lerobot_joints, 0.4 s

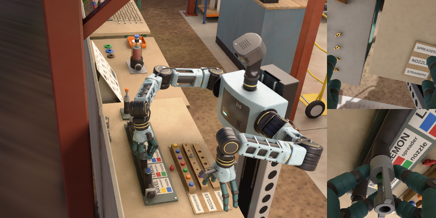R joints 99 18 -95 69 -69 81 36, 539 -17 995, -7 25 -97, -97 -25 0, 21, tips 20 -18 129, 19 19 130, -19 5 125, -19 -4 125. L joints 135 65 -117 87 -73 106 -70, 463 402 1126, 0 0 -100, 0 -100 0, 112, tips 19 66 131, 19 -66 131, -19 -66 131, -19 66 131. Torso joints 678. Base. Camera 1113 1166 2076, -40 -74 -54, -89 45 5
{"right_j1.pos": 98.6, "right_j2.pos": 17.7, "right_j3.pos": -95.5, "right_j4.pos": 68.9, "right_j5.pos": -69.0, "right_j6.pos": 81.4, "right_j7.pos": 35.7, "right_grip.pos": 19, "right_thumb_x.pos": 19.8, "right_thumb_y.pos": -18.2, "right_thumb_z.pos": 128.8, "right_index_x.pos": 18.6, "right_index_y.pos": 19.2, "right_index_z.pos": 130.5, "right_middle_x.pos": -18.6, "right_middle_y.pos": 5.0, "right_middle_z.pos": 124.9, "right_ring_x.pos": -18.6, "right_ring_y.pos": -3.8, "right_ring_z.pos": 124.7, "left_j1.pos": 135.2, "left_j2.pos": 64.8, "left_j3.pos": -116.6, "left_j4.pos": 86.8, "left_j5.pos": -72.7, "left_j6.pos": 106.0, "left_j7.pos": -69.9, "left_grip.pos": 100, "left_thumb_x.pos": 18.6, "left_thumb_y.pos": 66.1, "left_thumb_z.pos": 131.0, "left_index_x.pos": 18.6, "left_index_y.pos": -66.1, "left_index_z.pos": 131.0, "left_middle_x.pos": -18.6, "left_middle_y.pos": -66.1, "left_middle_z.pos": 131.0, "left_ring_x.pos": -18.6, "left_ring_y.pos": 66.1, "left_ring_z.pos": 131.0, "t1.pos": 677.8, "forward.pos": 0.0, "left.pos": 0.0, "turn_left.pos": 0.0}

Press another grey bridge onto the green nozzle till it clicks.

{"right_j1.pos": 101.3, "right_j2.pos": 19.7, "right_j3.pos": -98.8, "right_j4.pos": 73.5, "right_j5.pos": -69.3, "right_j6.pos": 76.1, "right_j7.pos": 53.3, "right_grip.pos": 6, "right_thumb_x.pos": 17.9, "right_thumb_y.pos": 19.8, "right_thumb_z.pos": 103.8, "right_index_x.pos": 18.6, "right_index_y.pos": -33.9, "right_index_z.pos": 79.4, "right_middle_x.pos": -18.6, "right_middle_y.pos": -32.0, "right_middle_z.pos": 88.6, "right_ring_x.pos": -18.6, "right_ring_y.pos": 32.7, "right_ring_z.pos": 88.4, "left_j1.pos": 135.3, "left_j2.pos": 64.8, "left_j3.pos": -116.5, "left_j4.pos": 86.8, "left_j5.pos": -72.7, "left_j6.pos": 106.1, "left_j7.pos": -69.9, "left_grip.pos": 100, "left_thumb_x.pos": 18.6, "left_thumb_y.pos": 66.1, "left_thumb_z.pos": 131.0, "left_index_x.pos": 18.6, "left_index_y.pos": -66.1, "left_index_z.pos": 131.0, "left_middle_x.pos": -18.6, "left_middle_y.pos": -66.1, "left_middle_z.pos": 131.0, "left_ring_x.pos": -18.6, "left_ring_y.pos": 66.1, "left_ring_z.pos": 131.0, "t1.pos": 677.5, "forward.pos": 0.0, "left.pos": -0.1, "turn_left.pos": 0.0}
